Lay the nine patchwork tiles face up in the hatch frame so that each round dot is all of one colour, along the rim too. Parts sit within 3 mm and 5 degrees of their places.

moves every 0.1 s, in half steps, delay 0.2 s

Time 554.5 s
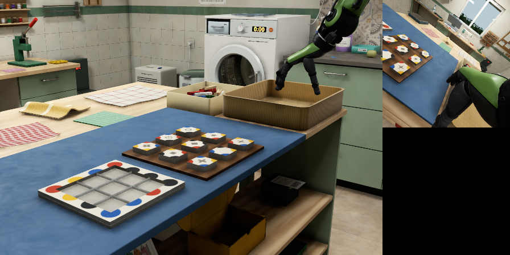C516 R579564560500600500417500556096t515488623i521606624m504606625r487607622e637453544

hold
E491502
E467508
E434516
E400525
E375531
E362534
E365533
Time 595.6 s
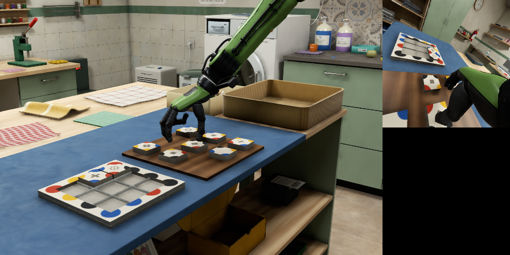C516 R494589521493599492404492474066t515506624i524587625m507587625r490540566e568489530

B523502569
B520501564
B516501550
B510501532
hold
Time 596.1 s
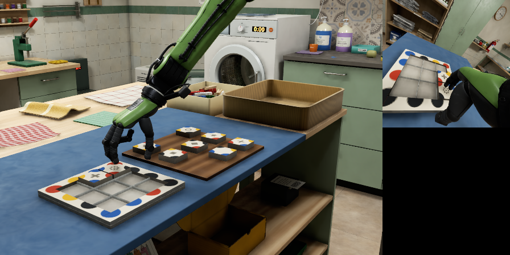C516 R462590482496600491413493452066t515506624i524587625m507588625r490540566e530488508

R503500506
hold
hold
R500500498
hold
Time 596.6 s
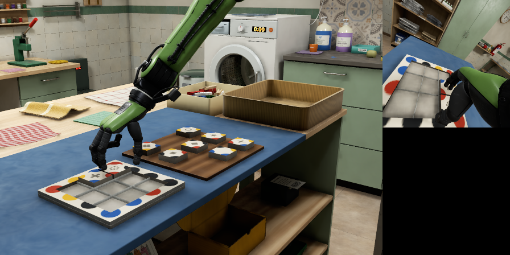C516 R460590479496600491414492450066t515506624i524587625m507588625r490540566e527489505

hold
hold
R510500512500496498500
R519500527499490496500
R530500544499484492500
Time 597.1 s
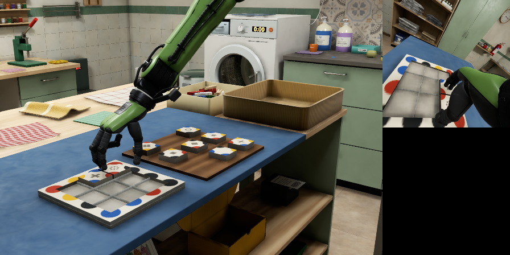C516 R460590479496600491414492450066t515506624i524587625m507588625r490540566e527489505

R542500558499480492500
R559502573499476492500
R573502585499476492500
R582498592499476494500
R587496593499478496500
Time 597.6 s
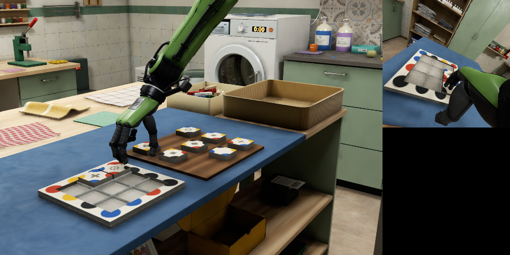C516 R471590493504599490423497436066t515506624i524587625m507588625r490540566e529487507

R588494591502480498500
R589492586502482500500
R584490577502484502500
R574490567502488502500
R555490548504490501500
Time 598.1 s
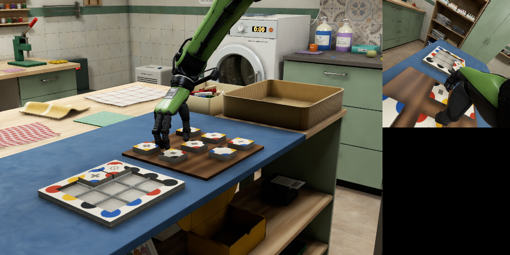C516 R493589517507599492436498423066t515506624i524587625m507588625r490540566e537488510

R536492531
R516496513
R507500505500500500500
hold
hold
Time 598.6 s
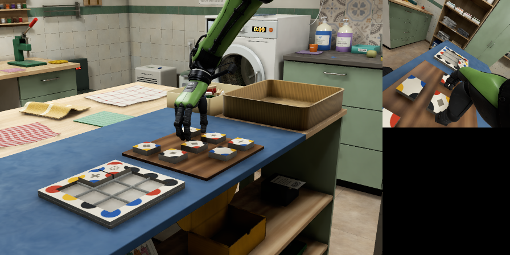C516 R503587526507600494441499420066t515506624i524587625m507588625r490540566e542490511

R500510498505500503500
R500522498507500507500
R502530498508500509500
R502530498508500511500
R502524498508500509500
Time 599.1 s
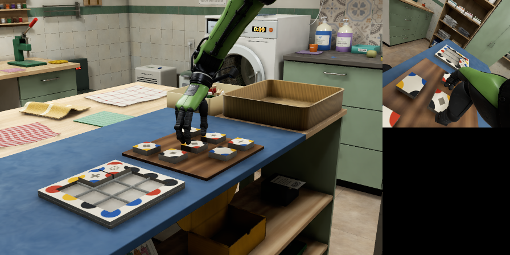C516 R503590526503600497441499419066t515506624i524587625m507588625r490540566e543490511

R502516500
R500508500502500502500
hold
hold
R500500500500500500500
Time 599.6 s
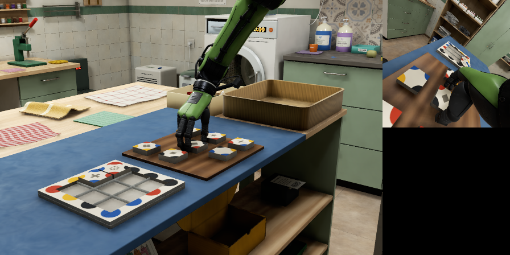C516 R503595526498600501441500420066t515506624i524587625m507588625r490540566e546493511

Rt500505500i500495500m500496500
Rt500513500i500487500m500488500
Rm500488500
Rt500502500i500499500m500499500
Rt501513498i499496499m500497498r500501498
Rt502525495i499490498m499491497r500500497
R500498500t503531493i498485498m499486497
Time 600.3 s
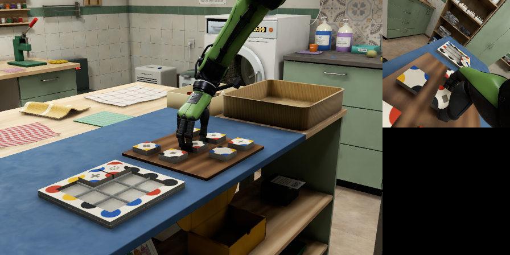C516 R503595526498600501441500420051t515513624i524579625m507579626r490540566e546493511

R500488500497500496500t502529494m499486497r500500497
R498476500495500493500t502531492i499482497m500484496r500500497
R494462499490500488500m500484496
R488456490486500486500i499482497r500501497
R476468465488498486500
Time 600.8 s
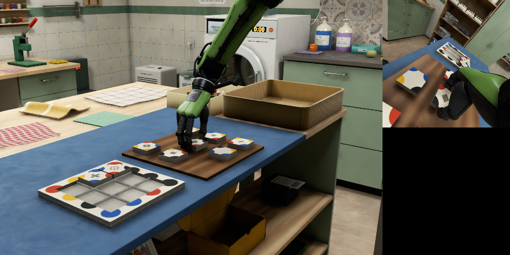C516 R503593526500600499441500420048t515516624i523579625m506579625r490540562e545492511

R466486441490498488500
R456496418492496489500r500501497
R452500405494496489500
R445500392494498489500
R444498382496500490500
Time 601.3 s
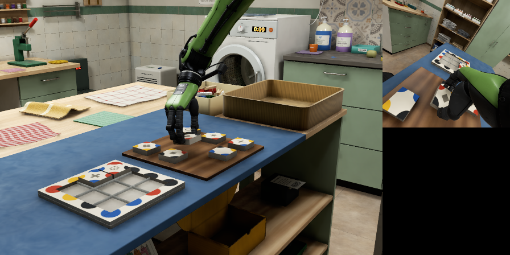C516 R497587515512599490442499419048t515516624i524579625m507579625r490542558e537486510

R445496375497500494500t503530492i498483497m499485496r500501499
R449494375499500496500
R456490382502502498500
R462488393502504500500
R472488419
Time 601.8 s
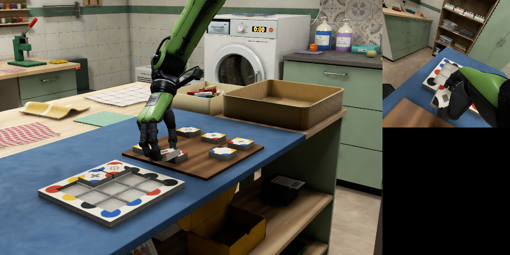C516 R484586485520597487443501418048t515516624i524579625m506579625r490543556e524480506

R483490448500502502500
R494494475
hold
hold
hold
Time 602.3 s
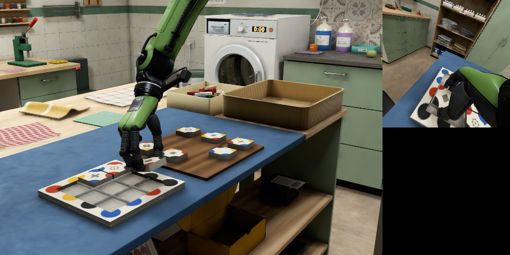C516 R477584467520597488441502419048t515516624i523579625m506579625r490543556e517476502

R500502500
R500510500e500510500
R500514500e500516500
R500512500e500512500
hold
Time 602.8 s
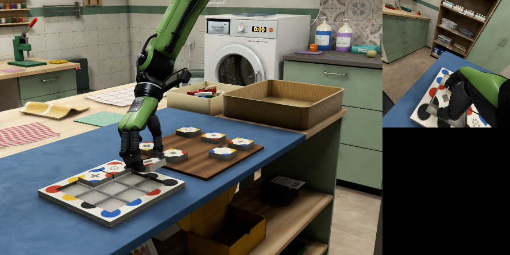C516 R477585467519597488441502419048t515516624i523579625m506579625r490543556e517478503

hold
hold
R502512498507502507500
R503524495515504516500
R505532495518504523500
